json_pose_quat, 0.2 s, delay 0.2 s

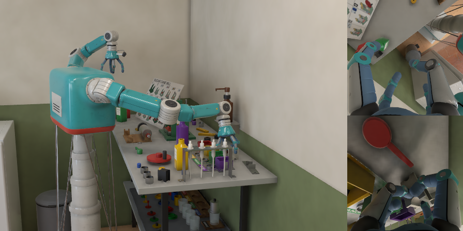R 562 -548 26, 0 -34 -94, 1 -94 34, 24, tips 0 11 107, 19 0 91, 0 49 125, -19 0 91. L 309 348 344, 0 0 -100, -12 -99 0, 26, tips 0 20 123, 65 0 123, 0 -20 123, -66 0 123. Base. Camera -662 -2252 646, 46 86 -21, 88 -47 0
{"right": {"position": [0.562, -0.548, 0.026], "rotation": [0.172, 0.985, 0.005, -0.002], "gripper": 0.024, "thumb": [0.000, 0.011, 0.107], "index": [0.019, 0.000, 0.091], "middle": [0.000, 0.049, 0.125], "ring": [-0.019, 0.000, 0.091]}, "left": {"position": [0.309, 0.348, 0.344], "rotation": [0.001, 0.998, -0.061, -0.002], "gripper": 0.026, "thumb": [0.000, 0.020, 0.123], "index": [0.065, 0.000, 0.123], "middle": [0.000, -0.020, 0.123], "ring": [-0.066, 0.000, 0.123]}, "base": [0.000, 0.000, 0.000]}

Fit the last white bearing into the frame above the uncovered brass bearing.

{"right": {"position": [0.562, -0.548, 0.033], "gripper": 0.009, "thumb": [0.000, 0.013, 0.103], "middle": [0.000, 0.041, 0.125], "ring": [-0.020, 0.000, 0.091]}, "left": {"index": [0.064, 0.000, 0.123], "middle": [0.000, -0.019, 0.124], "ring": [-0.065, 0.000, 0.123]}}
